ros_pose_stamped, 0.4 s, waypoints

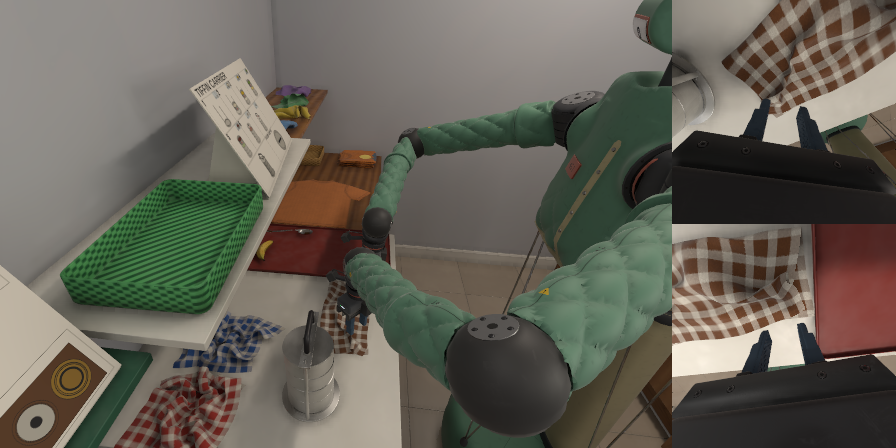R 641 -38 62, 7 1 -100, 8 -100 0, 37. L 660 168 69, 0 0 -100, -67 -75 0, 38. Base. Camera 653 843 827, 9 -84 -54, -99 -12 2
right_pose: {position: {x: 0.6413, y: -0.0385, z: 0.0625}, orientation: {x: -0.998, y: -0.042, z: -0.038, w: 0.003}}
right_gripper: {position: 0.0373}
left_pose: {position: {x: 0.6601, y: 0.1676, z: 0.0687}, orientation: {x: 0.934, y: -0.356, z: 0.001, w: 0.002}}
left_gripper: {position: 0.0381}
base: {forward: 0.0000, left: 0.0000, turn_left: 0.000}

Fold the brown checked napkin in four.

right_pose: {position: {x: 0.6369, y: -0.0322, z: 0.0644}, orientation: {x: -0.998, y: -0.044, z: -0.049, w: 0.004}}
right_gripper: {position: 0.0403}
left_pose: {position: {x: 0.6691, y: 0.1596, z: 0.0723}, orientation: {x: 0.870, y: -0.493, z: 0.001, w: 0.003}}
